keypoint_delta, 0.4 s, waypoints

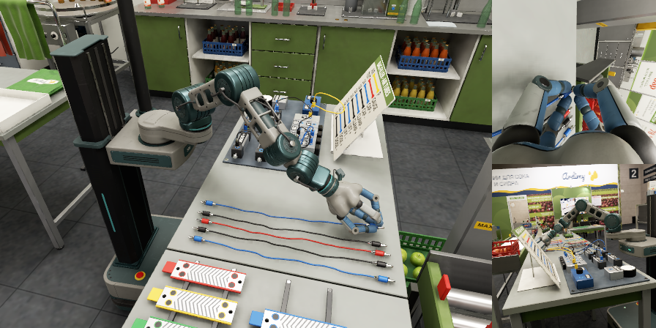R 354 689 678, 79 57 -21, 21 -58 -78, 14, tips 0 -20 157, 11 0 154, 0 13 154, -19 0 157. Base. Camera 1584, 0 59 81, 100 1 0

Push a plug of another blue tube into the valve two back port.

R500431536500496492495513514t500504498i498500499m500498499r508500496 B500500500
